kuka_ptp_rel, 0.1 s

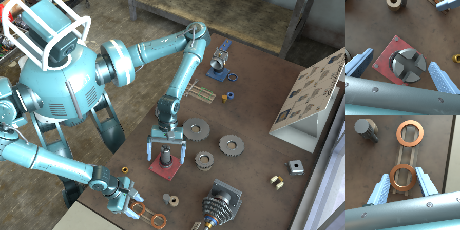R joints 120 6 -135 89 -61 26 15, 540 43 22, 33 39 -86, 77 -64 0, 51. L joints -43 117 41 128 -90 46 26, 433 214 57, 41 -29 -87, -58 -81 0, 110. Torso joints 258. Base. Camera 1018 -89 1172, -53 30 -79, 49 87 0

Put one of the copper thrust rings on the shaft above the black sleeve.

R: GRIP(44.3)
L: PTP_REL {A1 0.48, A2 -0.43, A3 -0.01, A4 0.18, A5 0.36, A6 0.43, A7 -0.37}
